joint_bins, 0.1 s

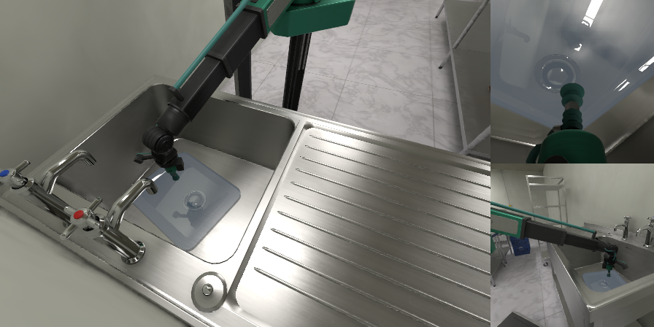R joints 57 70 165 165 -1 -70 -139, 459 -645 111, -1 -2 -100, -99 14 1, 40. Torso joints 698. Camera 966 -541 763, -58 18 -79, 34 94 -4

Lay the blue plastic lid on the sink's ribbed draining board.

127 124 131 131 129 132 128 255 128
